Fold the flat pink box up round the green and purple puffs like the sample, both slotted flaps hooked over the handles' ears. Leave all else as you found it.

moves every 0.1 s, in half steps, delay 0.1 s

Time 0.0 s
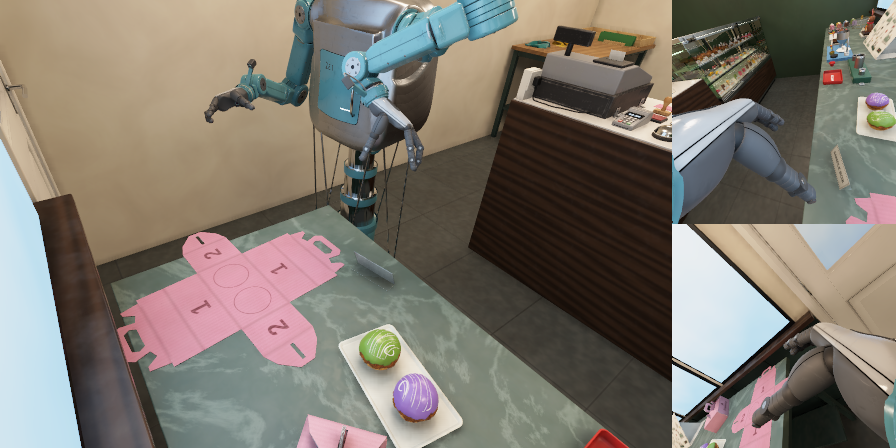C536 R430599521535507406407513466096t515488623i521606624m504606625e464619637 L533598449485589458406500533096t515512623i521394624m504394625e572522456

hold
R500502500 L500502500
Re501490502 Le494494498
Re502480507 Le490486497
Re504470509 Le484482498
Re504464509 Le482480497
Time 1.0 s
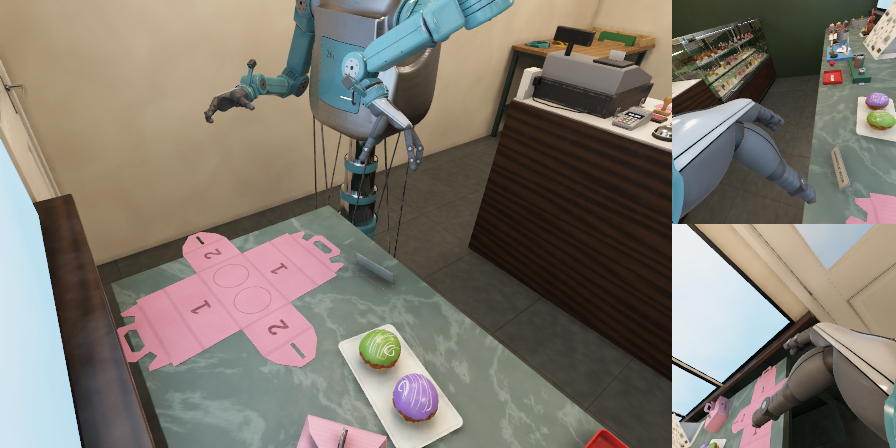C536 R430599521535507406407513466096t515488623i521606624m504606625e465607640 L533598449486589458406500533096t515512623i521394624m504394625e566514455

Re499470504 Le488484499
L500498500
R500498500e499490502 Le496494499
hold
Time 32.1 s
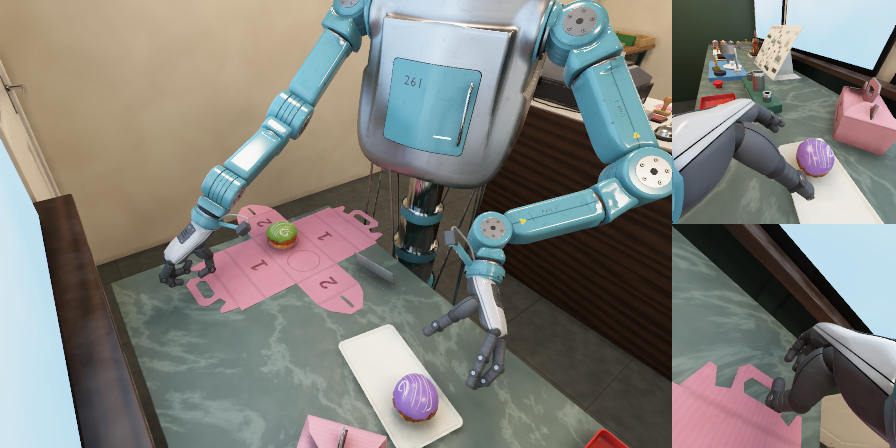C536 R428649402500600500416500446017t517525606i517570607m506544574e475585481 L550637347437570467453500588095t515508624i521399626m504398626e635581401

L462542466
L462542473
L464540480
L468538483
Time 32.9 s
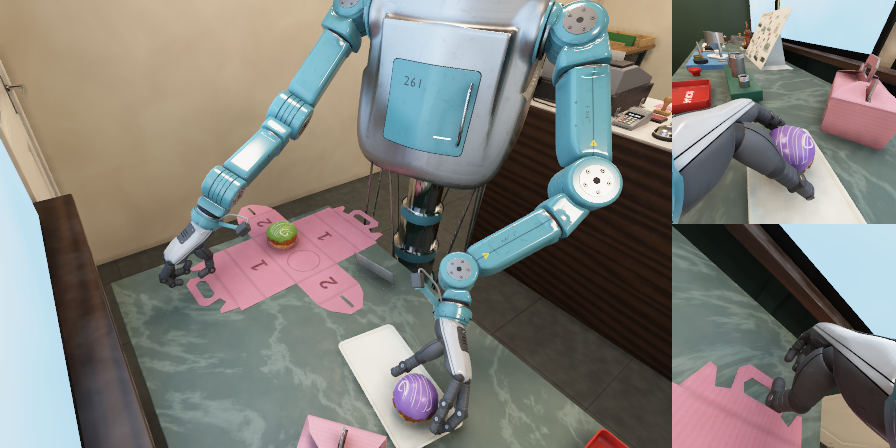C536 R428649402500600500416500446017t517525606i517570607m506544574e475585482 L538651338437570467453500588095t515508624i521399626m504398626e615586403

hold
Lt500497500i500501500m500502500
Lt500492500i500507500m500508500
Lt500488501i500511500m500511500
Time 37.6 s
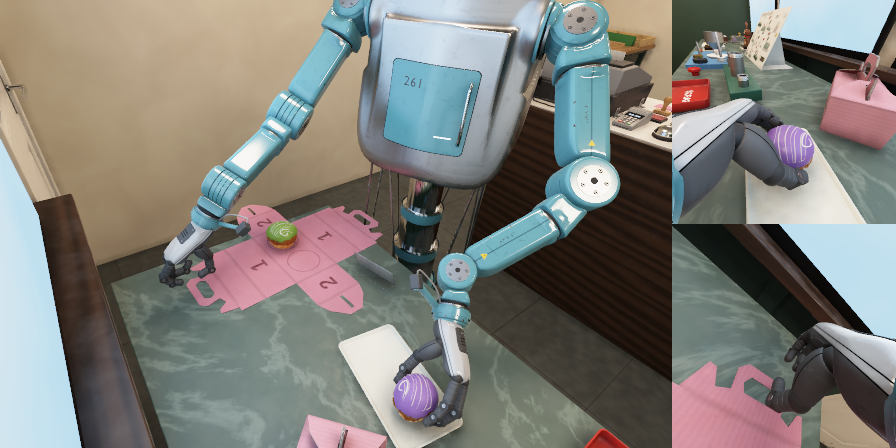C536 R428649402500600500416500446017t517525606i517570607m506544574e475585482 L538651338437570467453500588065t515493624i521412626m504415626e615586403

L499466502
L499446502
L495436511500504500500
L480444536500512500500e525482484
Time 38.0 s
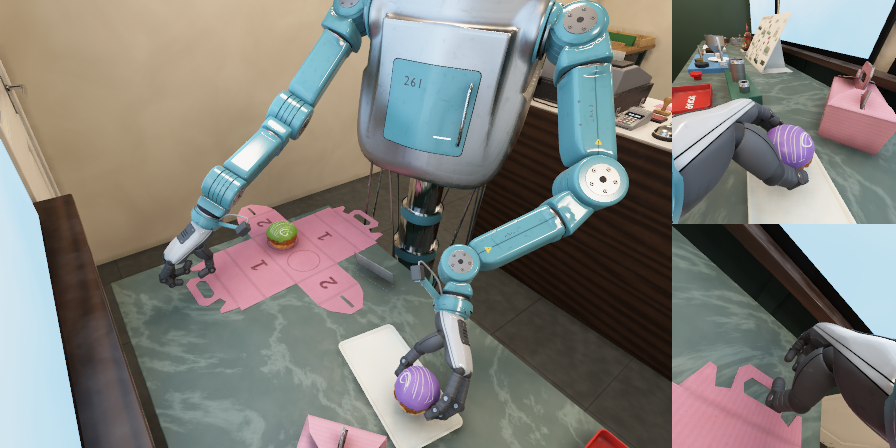C536 R428649402500600500416500446017t517525606i517570607m506544574e475585482 L537642339437570467453500589065t515493624i521412626m504415626e620583401

L463462564500522500500
L454482583500528500500
L450496590502530499500
L447500591500530500500e494506507
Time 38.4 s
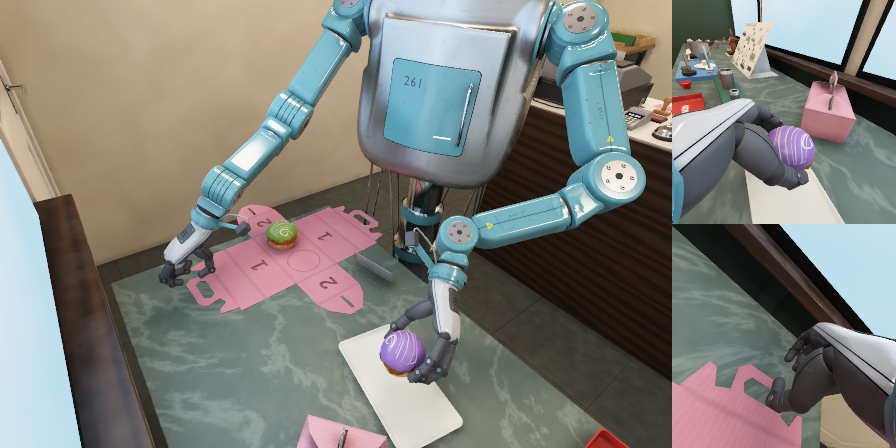C536 R428649402500600500416500446017t517525606i517570607m506544574e475585482 L530636353433571477468500595065t515493624i521412626m504415626e622583401

L447500593500530500500e490506506
L447500591500532500500e488508507
L447500591502532501500e483508508
L447500591500530500500e479508509
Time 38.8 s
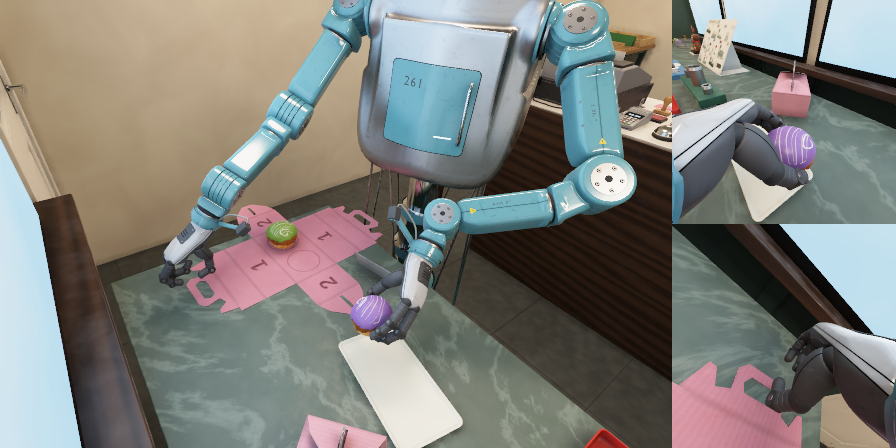C536 R428649402500600500416500446017t517525606i517570607m506544574e475585481 L518636373430571493491500600065t515493624i521412626m504415626e619585402

L447500591500530500500e474508509
L447500593500532500500e471508508
L447500593502532501500e467506507
L447500591502530501500e462504508
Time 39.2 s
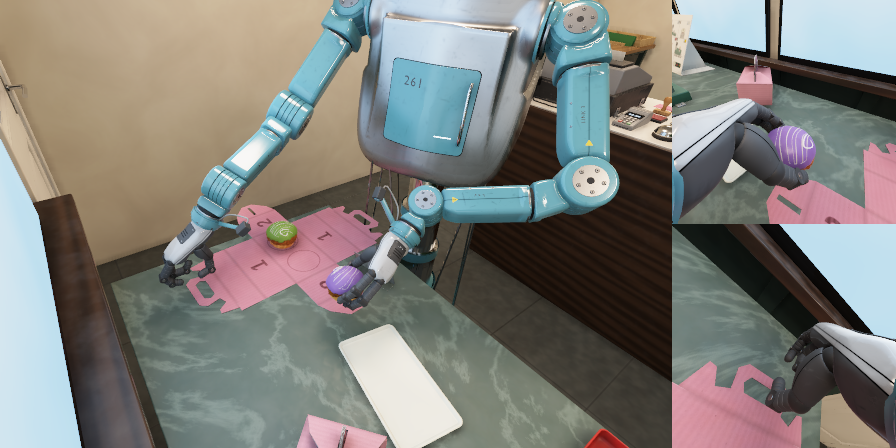C536 R428649402500600500416500446017t517525606i517570607m506544574e475585481 L507636393430571509513500599065t515493624i521412626m504415626e613587404

L447498591500530500500e459504511
L447500591500530500500e455502512
L447500591500530500500e453502514
L447500591500530500500e450500515
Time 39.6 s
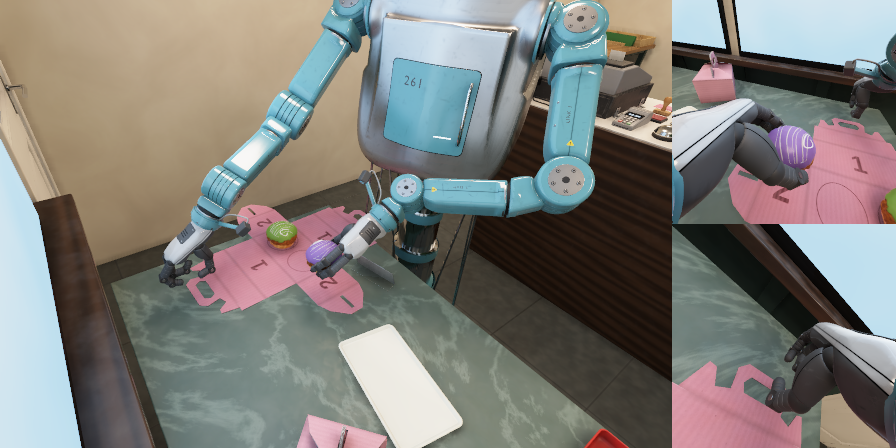C536 R428649402500600500416500446017t517525606i517570607m506544574e475585481 L496636413434571524534500594065t515493624i521412626m504415626e603587407

L449504585500530500500e449500519
L460522568500524500500e458504524
L472542548500516500500e469510529
L487554525
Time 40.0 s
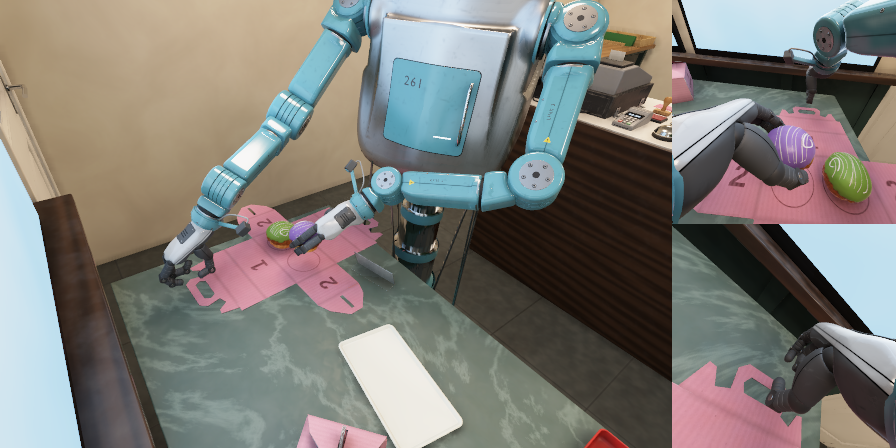C536 R428649402500600500416500446017t517525606i517570607m506544574e475585481 L486639430439571536551500586065t515493624i521412626m504415626e594588412

L496552507
L500544500
L500532500
L500518500500502500500
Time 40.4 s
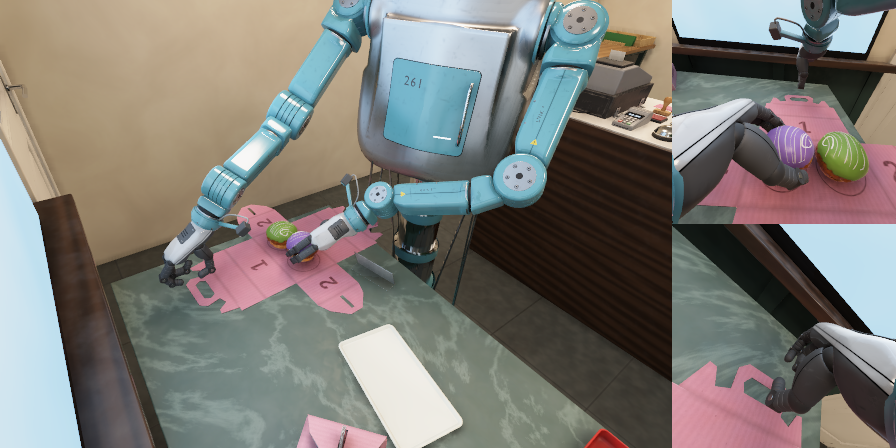C536 R428649402500600500416500446017t517525606i517570607m506544574e475585481 L485649432440571537553500585065t515493624i521412626m504415626e593592418

L502508501
L500500500500500500500
hold
hold
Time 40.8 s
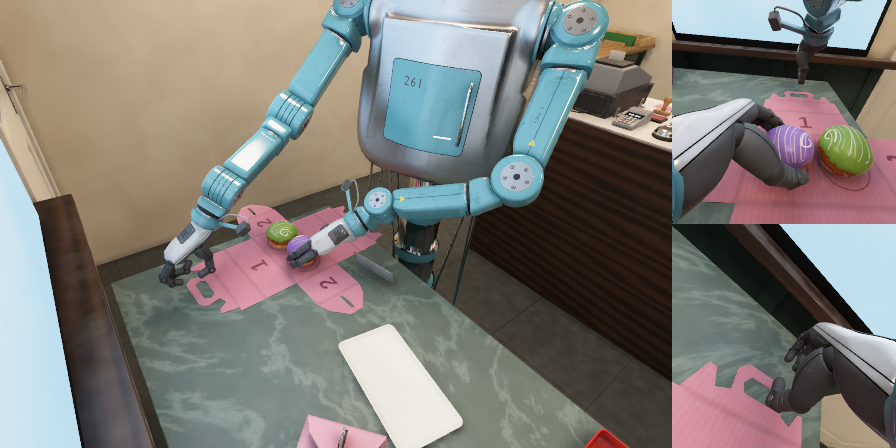C536 R428649402500600500416500446017t517525606i517570607m506544574e475585481 L485651432440571538553500585065t515493624i521412626m504415626e593592418

hold
hold
hold
hold
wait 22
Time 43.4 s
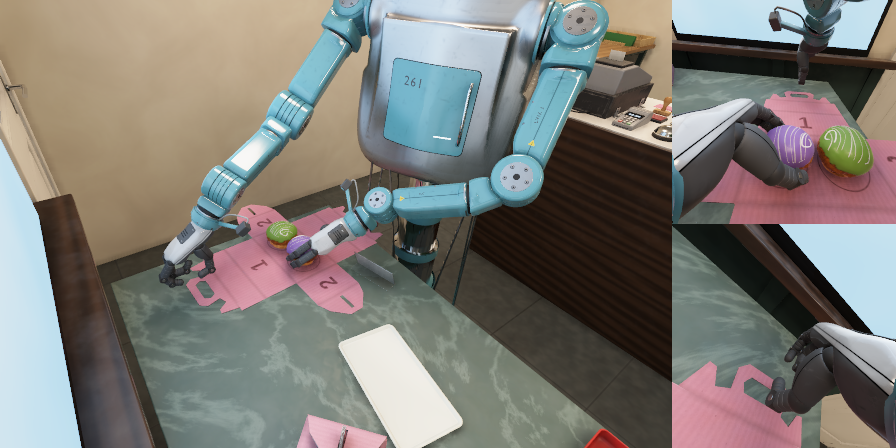C536 R428649402500600500416500446017t517525606i517570607m506544574e475585481 L485651432440571538553500585065t515493624i521412626m504415626e593592418

hold
hold
hold
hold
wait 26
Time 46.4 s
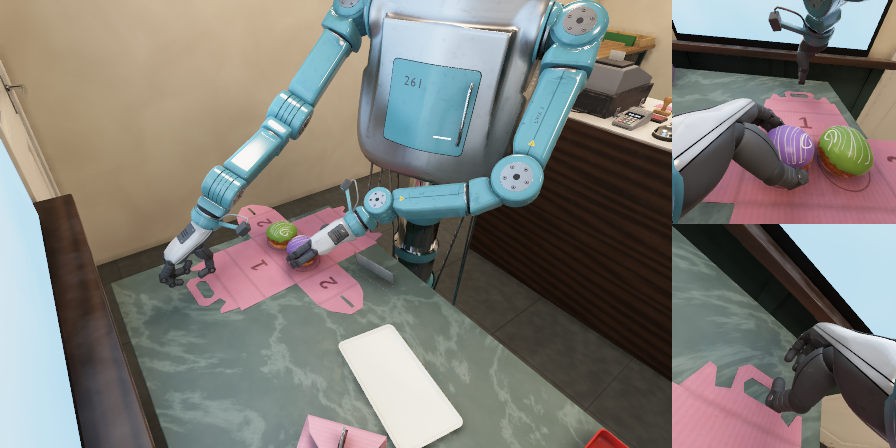C536 R428649402500600500416500446017t517525606i517570607m506544574e475585481 L485651432440571538553500585065t515493624i521412626m504415626e593592418

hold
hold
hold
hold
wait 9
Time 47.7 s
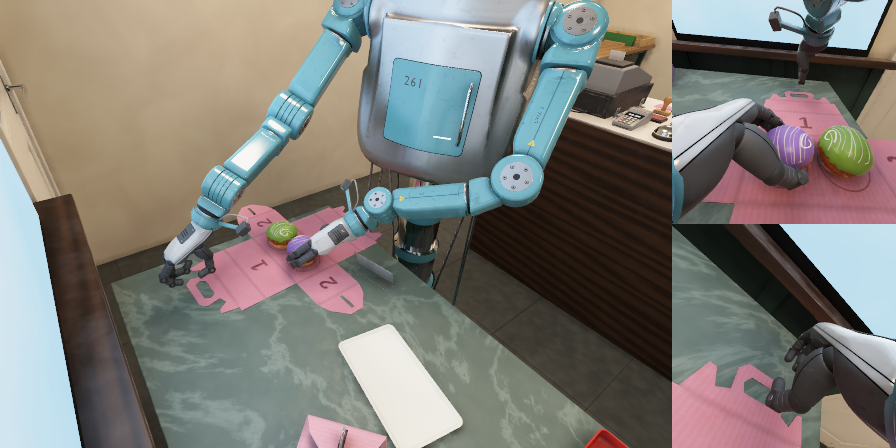C536 R428649402500600500416500446017t517525606i517570607m506544574e475585481 L485651432440571538553500585065t515493624i521412626m504415626e593592418

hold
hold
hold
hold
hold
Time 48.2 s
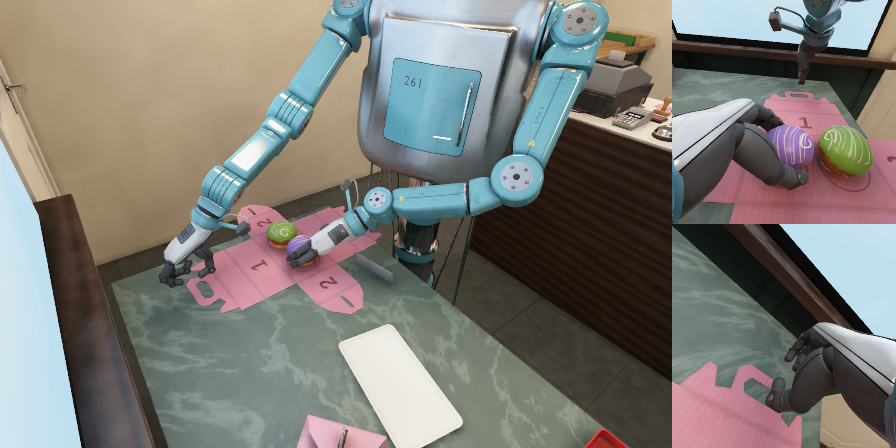C536 R428649402500600500416500446017t517525606i517570607m506544574e475585481 L485651432440571538553500585065t515493624i521412626m504415626e593592418

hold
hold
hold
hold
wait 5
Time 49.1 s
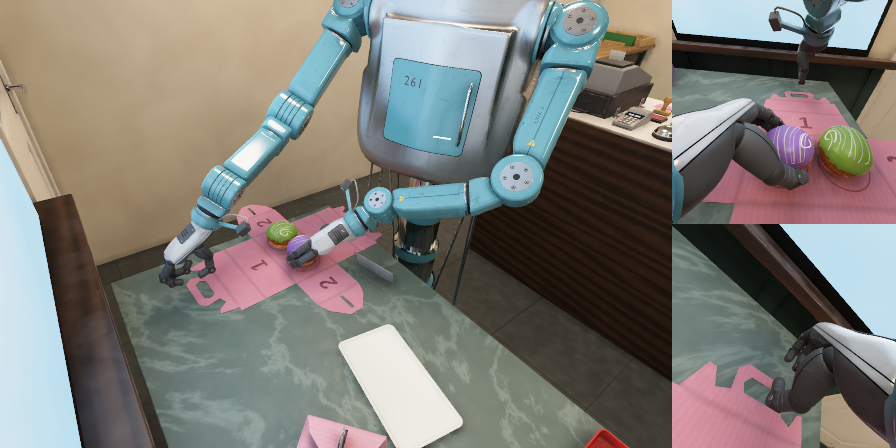C536 R428649402500600500416500446017t517525606i517570607m506544574e475585481 L485651432440571538553500585065t515493624i521412626m504415626e593592418

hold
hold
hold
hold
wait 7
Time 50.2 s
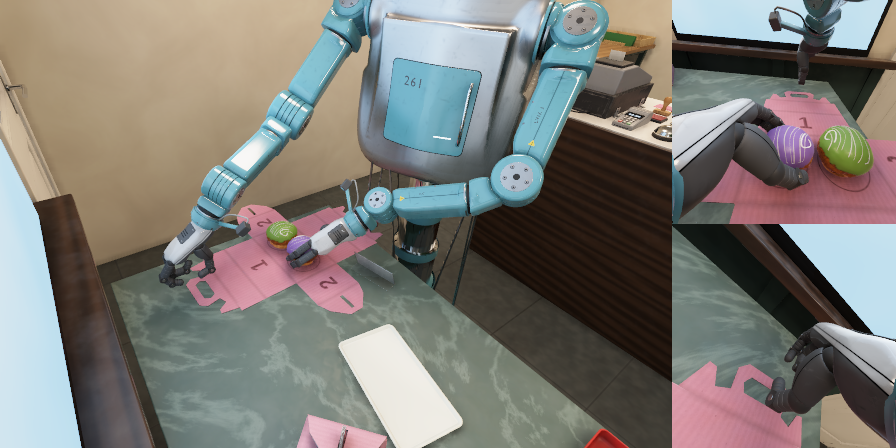C536 R428649402500600500416500446017t517525606i517570607m506544574e475585481 L485651432440571538553500585065t515493624i521412626m504415626e593592418

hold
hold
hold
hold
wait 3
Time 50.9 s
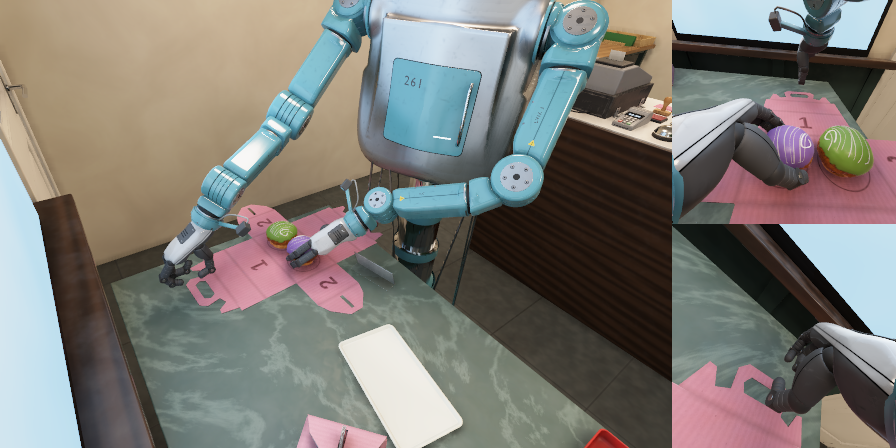C536 R428649402500600500416500446017t517525606i517570607m506544574e475585481 L485651432440571538553500585065t515493624i521412626m504415626e593592418

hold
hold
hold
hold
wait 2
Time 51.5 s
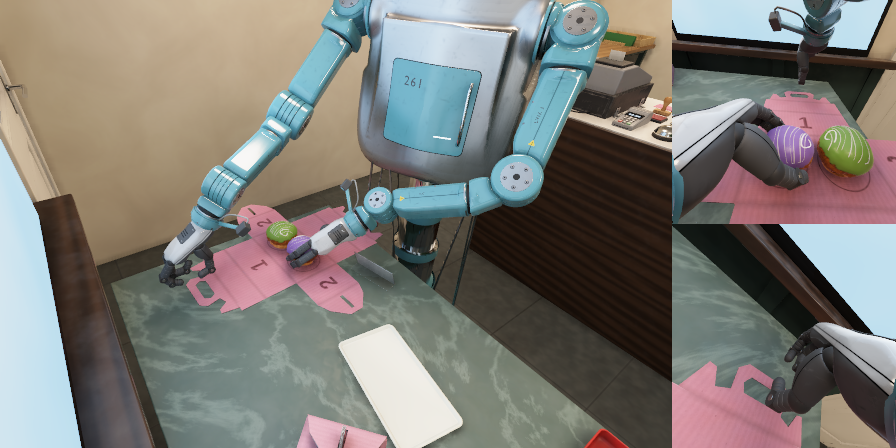C536 R428649402500600500416500446017t517525606i517570607m506544574e475585481 L485651432440571538553500585065t515493624i521412626m504415626e593592418

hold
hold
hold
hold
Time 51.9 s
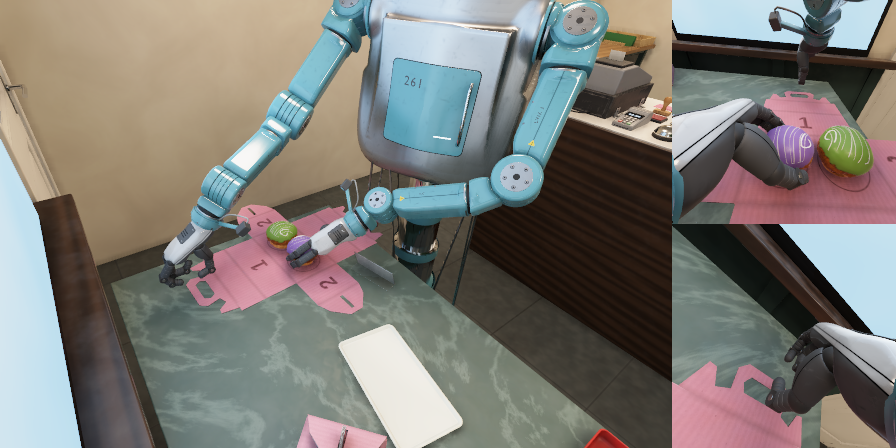C536 R428649402500600500416500446017t517525606i517570607m506544574e475585481 L485651432440571538553500585065t515493624i521412626m504415626e593592418

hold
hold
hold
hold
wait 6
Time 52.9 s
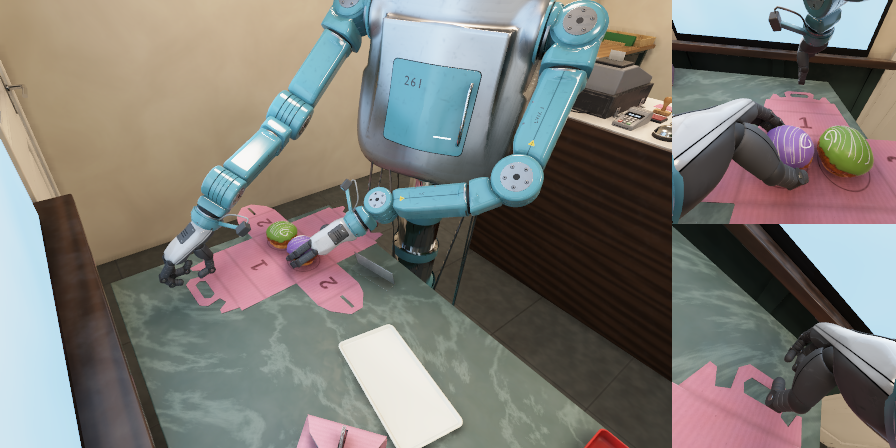C536 R428649402500600500416500446017t517525606i517570607m506544574e475585481 L485651432440571538553500585065t515493624i521412626m504415626e593592418

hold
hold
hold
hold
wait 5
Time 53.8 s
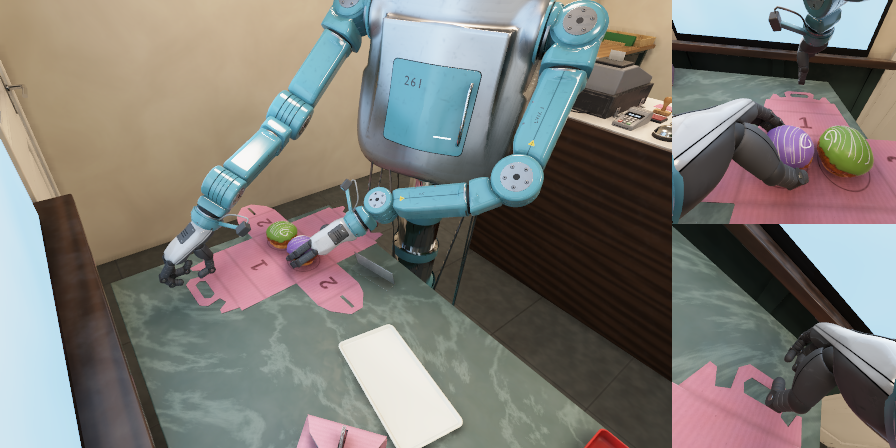C536 R428649402500600500416500446017t517525606i517570607m506544574e475585481 L485651432440571538553500585065t515493624i521412626m504415626e593592418

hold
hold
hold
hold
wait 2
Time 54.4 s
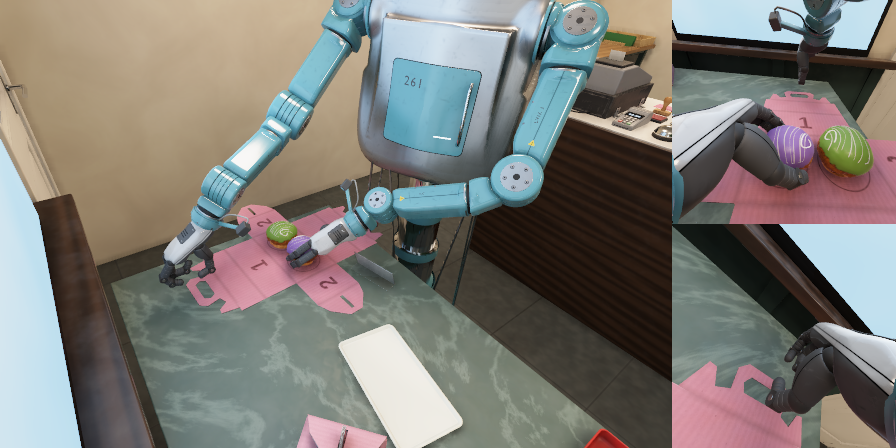C536 R428649402500600500416500446017t517525606i517570607m506544574e475585481 L485651432440571538553500585065t515493624i521412626m504415626e593592418

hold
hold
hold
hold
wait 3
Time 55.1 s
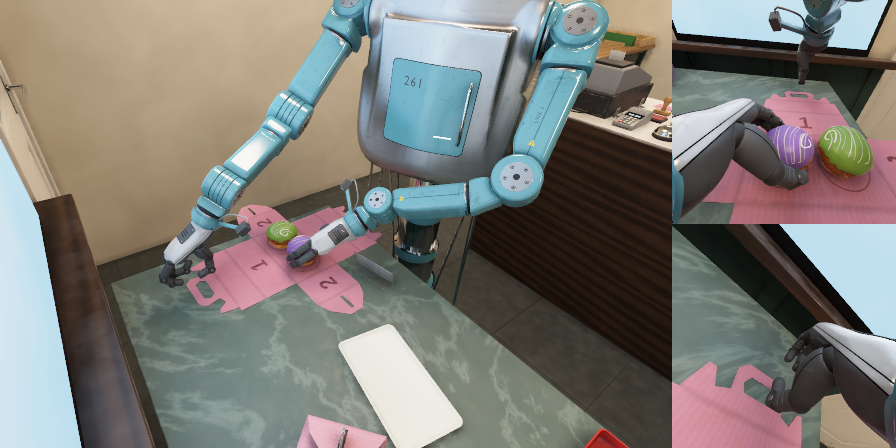C536 R428649402500600500416500446017t517525606i517570607m506544574e475585481 L485651432440571538553500585065t515493624i521412626m504415626e593592418

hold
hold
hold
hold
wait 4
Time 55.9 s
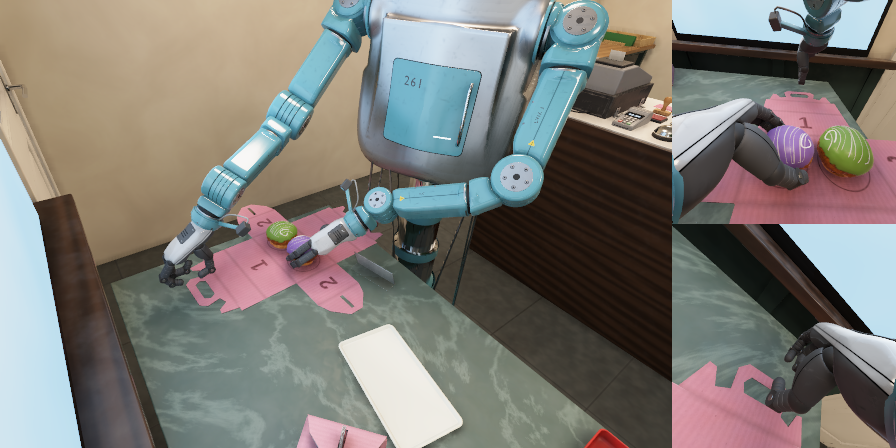C536 R428649402500600500416500446017t517525606i517570607m506544574e475585481 L485651432440571538553500585065t515493624i521412626m504415626e593592418

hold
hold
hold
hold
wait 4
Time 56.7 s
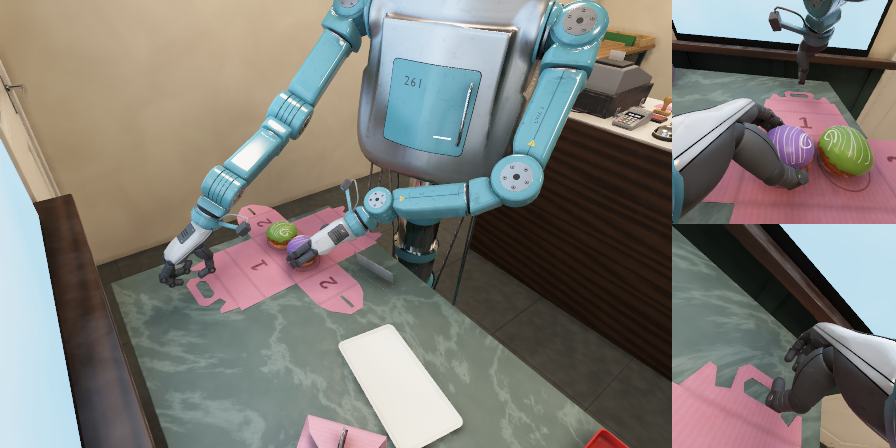C536 R428649402500600500416500446017t517525606i517570607m506544574e475585481 L485651432440571538553500585065t515493624i521412626m504415626e593592418

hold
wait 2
R500510500
R499520502500498500500 Lt500501500i500498500m500498500
R501524502 Lt500507501i500493500m500492500
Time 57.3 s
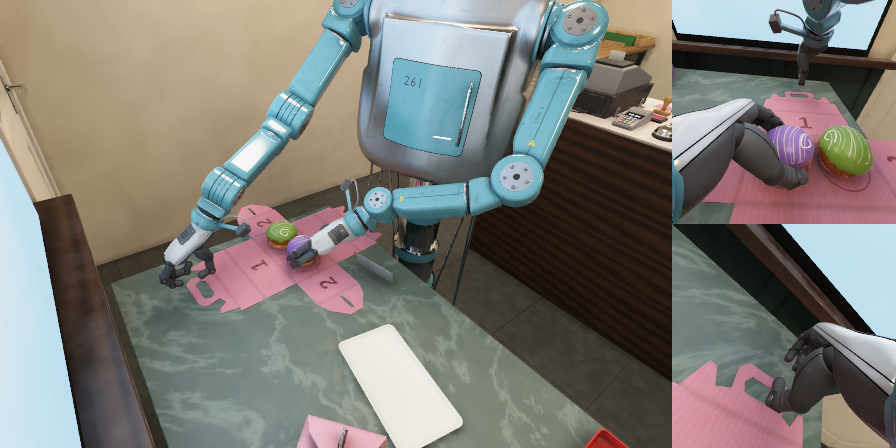C536 R428651402500600500416500446017t517525606i517570607m506544574e476585481 L485651432440571538553500585065t515494624i521412626m504415626e593592418

R501524502 L502498499t500512500i500489500m500487500
R499524502 L512490493t500511500i500490500m500487500
R500522500 L523482486t500503499i500498499m500496499
R502520501 L532478476499504502500t500501500i500500499m500498500e530484461
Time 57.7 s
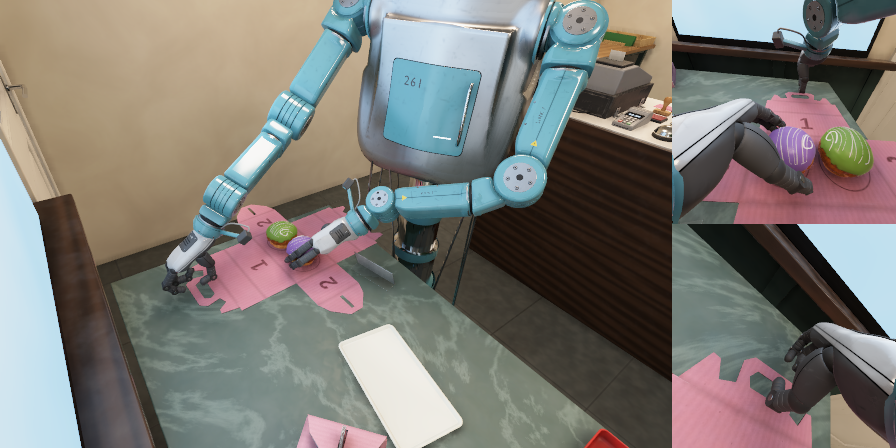C536 R428656402500600500416500445017t517525606i517570607m506544574e477585479 L487649431440571538553500585089t515505625i521401626m504402626e595592416

R500518500 L533478470498510501500t500498500i500501500m500502500
R498514499 L531488465495520503500i500501500
R500512500 L525498461495528505500t500493501i500506501m500503500
R500512500 L521504462492532506500t500499500i500503500m500501500
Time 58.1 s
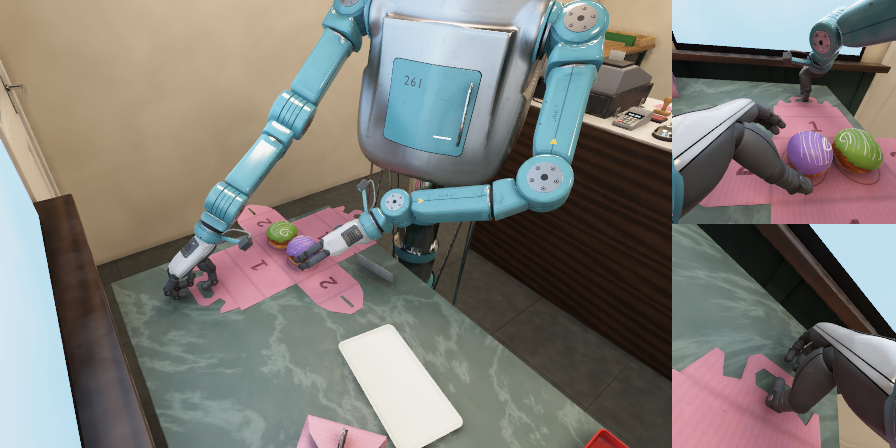C536 R428659402500600500416500445017t517525606i517570607m506544574e478584477 L494646424444571543564504577084t515503625i521404625m504404626e602586406

R500512500t500503500i500498500 L518506466492532506500t500495500i500505500m500506500
Rt501505500i501495500 L514508471495528505500t500492500i500504500m500510500
Ri500496501 L511506474495520503500t500492500i500504500m500504500
Ri500496501 L506504485498512501500t500498500i500505500m500505500
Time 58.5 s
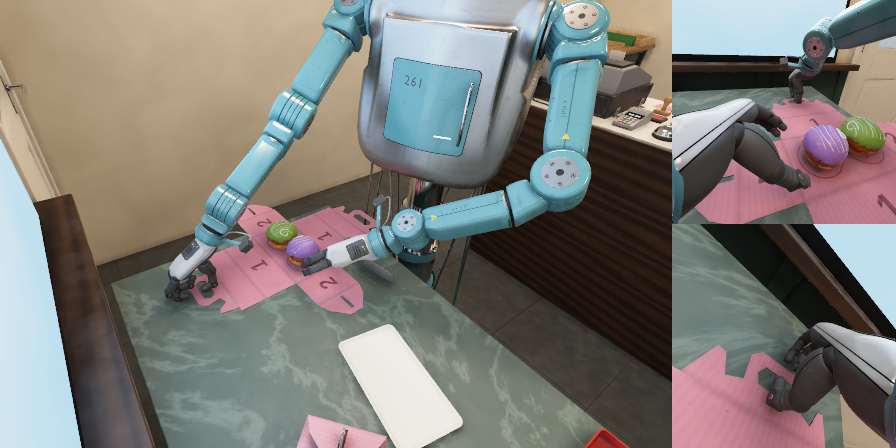C536 R428660402500600500416500445012t517528606i518566607m506544574e478583476 L497647418451571550578510562069t515495625i521410626m504411626e603582402

Ri500496500 Lt500499500i500504500
R501506502i500496500 Lt500499500
Rt500502500i500496500
Rt500503501i500496501
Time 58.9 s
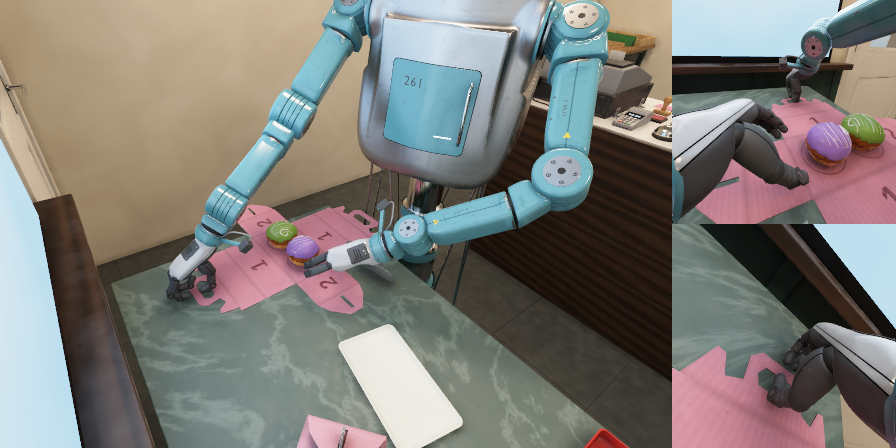C536 R428660402500600499416500445008t517530606i518562607m506544574e478583475 L498647417451571551579510561065t515494625i521413626m504414626e603582401

Rt500504500i500496501 Lt500498500i500503500m500502500
Rt500499500i500496501 Lt500491500i500508500m500504499
Ri500495500 Lt500502500i501500500m500500499
Lt500495500i500503500m500501500
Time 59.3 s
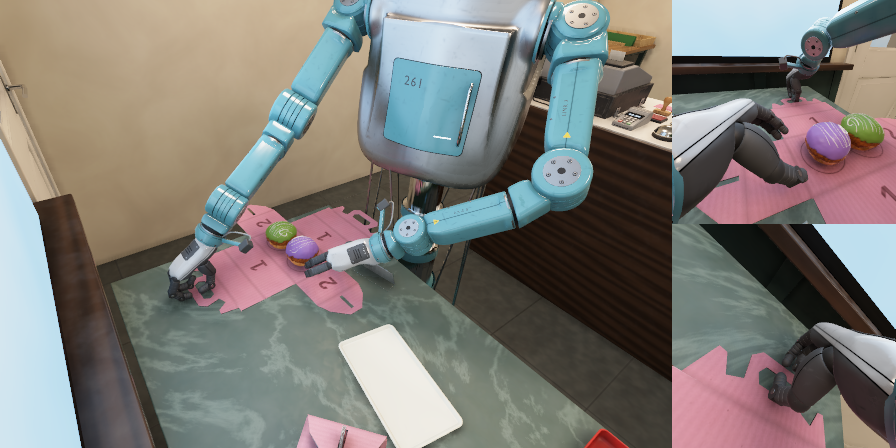C536 R427660402500600499416499445005t517531606i518558608m506544574e478582475 L498647417451571551579510561057t515489625i521418626m504416625e603582401

Ri500497500 Lt500504499i500496500m500498500
Rt501506498i501496498m500500498 Lt500502499
Rt501511496i502491495m500500497
Rt502515493i503488492m500500497 Lm500499500
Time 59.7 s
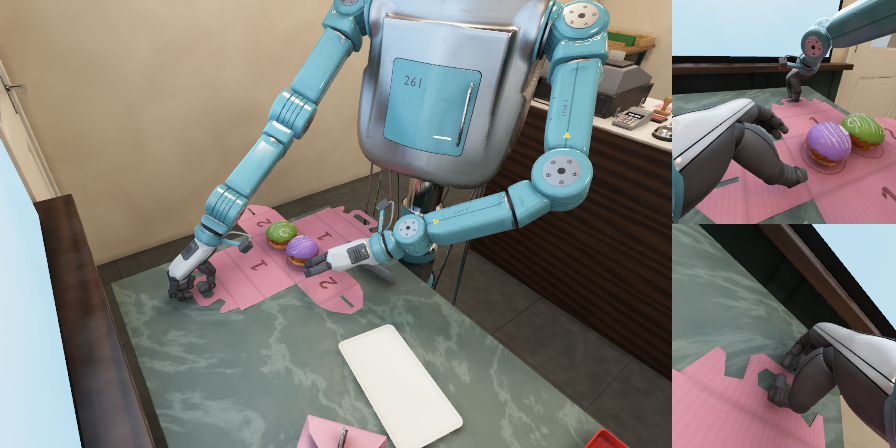C536 R427660402500600499416499445005t518531607i519558608m506544573e478583476 L498647417451571551579510561062t515492624i521415626m504414625e603582401

Rm500500497
Rt502515492i503485491m500500497 L498502499
R501504504499500502500t502514492m500500497 L492506508
R501502504497500503500m500500497 L482514520
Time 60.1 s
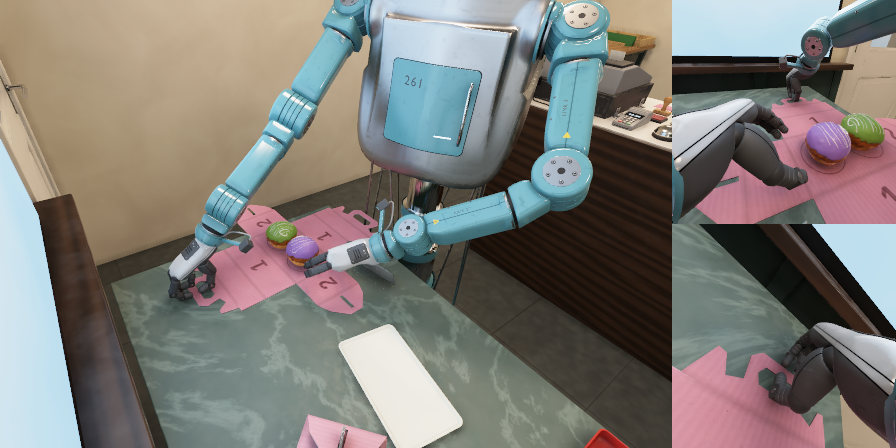C536 R428659402499600499416499445004t518532607i519558608m506544569e478583476 L497648418451571551579510561063t515493624i521415626m504414625e602583402

R501498502496500505500 L478518527
R501494502496500505500m500500497 L477520529
R500490500496500505500 L481522522
R500490500496500505500m500500497 L487524515
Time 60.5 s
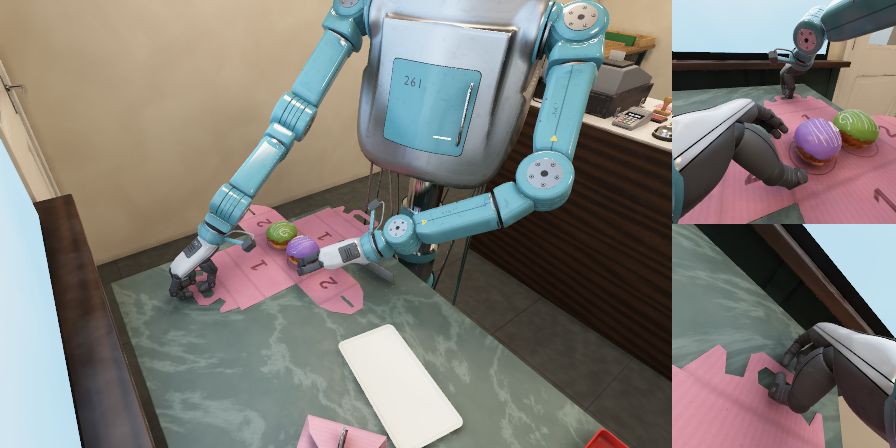C536 R428658402496600496417494445004t518532607i519558609m506544566e478586480 L493652423451571551579510561063t515493624i521415626m504414625e598586408

R500490500496500505500 L494524507
R499490502494500507500 L499522502
R499488502491500510500m500501498 L502518501
R503482503490500514500
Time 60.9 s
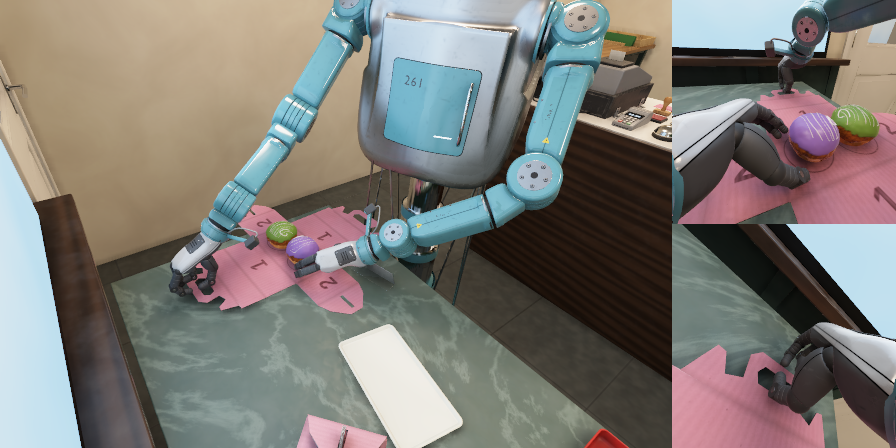C536 R428656402490599492417487445004t518532607i519558609m506544564e478589484 L492654424451570551579510561063t519493624i521415626m506414625e596588411

R505474505487500517500 L501516502498498499500t495499501m498500501
R507466506483500522500 Lt494499500
R508464508481500524500 Lt493499500m497499501
R510462509480500526500 Lt492499500
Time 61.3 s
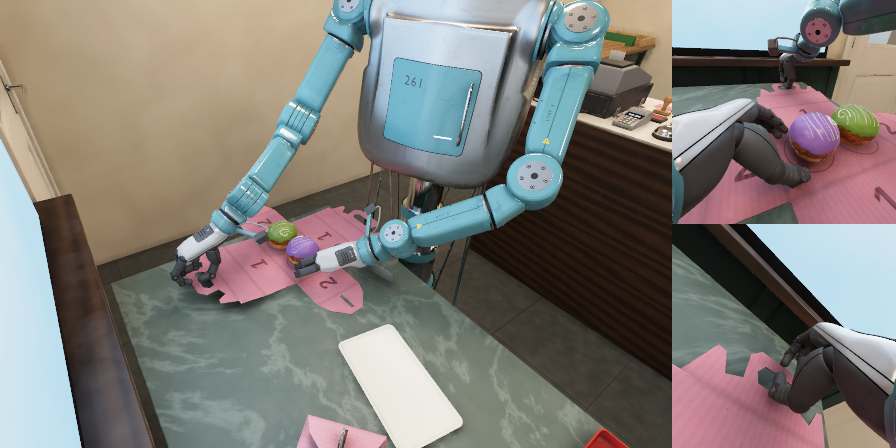C536 R428649403475595481421469448004t518532607i519559609m506545562e480595493 L492654424451570551579511561063t519493624i521415626m505414625e597589411

R513460512480500526500 Lm497499501
R515458513480500526500 Lt491499500m497499501
R517458513481500524500
R518458516481500524500 Lt490499499
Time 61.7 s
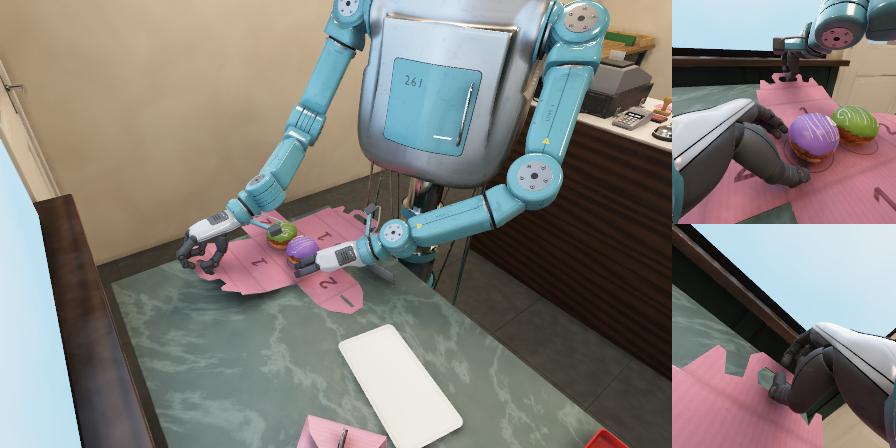C536 R431639405459585468428448454004t518532607i519558609m506545562e485600502 L492654424451570551579511561063t518493625i521415626m504414625e597589411

R522458519480500526500e518516540
R526458520480500526500e516514540 Lt490499499
R527460522480500526500 Lt489499499m497498501
R529462523481500524500
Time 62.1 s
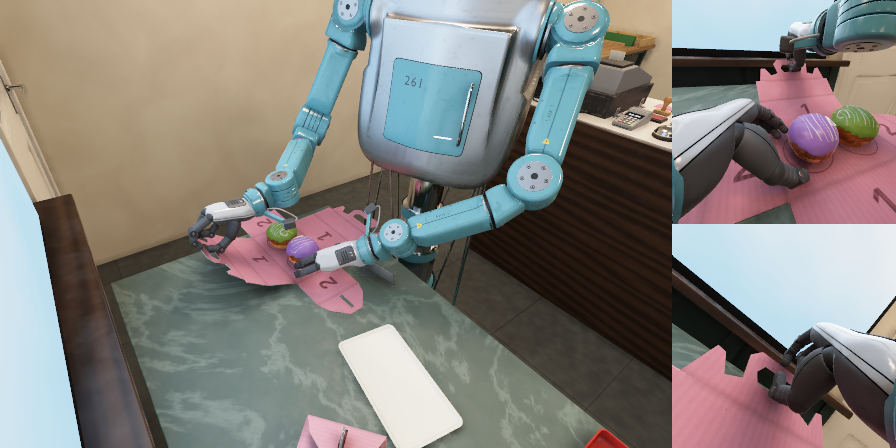C536 R436628409443568455442427464004t518532607i519558609m506545562e488603510 L491654424450570551579511561063t517493624i521415626m504414625e597589411

R530464525481500524500 Lt489498499
R532466526481500524500
R529472523483500522500 Lt489498500
R524480519487500517500 Lt488498500m499498502
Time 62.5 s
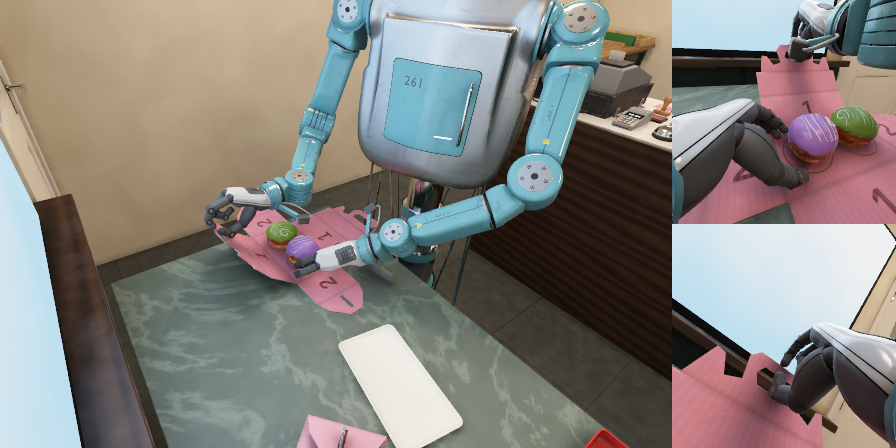C536 R442621413434553448453416473004t518532607i519558609m506545562e491604517 L491654424450570551578511561063t517493624i521415626m503414625e597589411

R514490510491500510500
R505498504 Lm499498501
Lt487499499
Lt494500499i500501500m500499500
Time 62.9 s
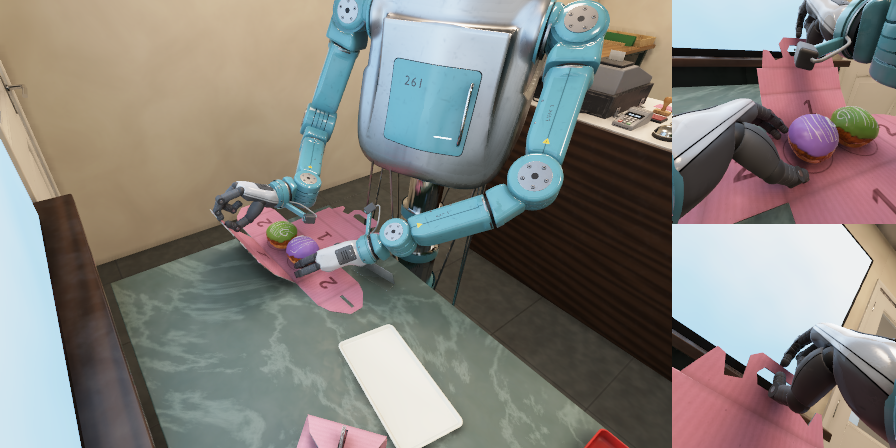C536 R443619415431548446457413477004t518532607i519558609m506545562e491604518 L492654424451570551578511561063t517492625i521415626m504414626e597589411

Lt498496500i500504500m500502500
Rt500511493i501491495 Lt498492500i500506500m500503500
Rt500504504i499499502m500500509 Lt498491500
Rt499480516i497531511m498511535 Lm499503500
Rt496448511i499561503m497548551 Lt496492499
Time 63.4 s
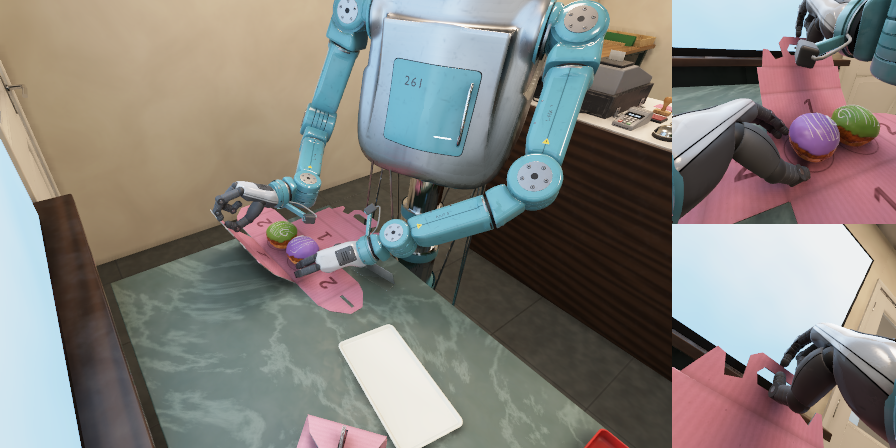C536 R444619415431548446457413477003t518533610i519559610m507544567e492604518 L492654424451570551579511561056t519489625i521420626m506415625e597589411

Rt497434495i503565495m498576539
Rt497450485m499575512
Rt499475485i503518491
Rt500492492i501506496
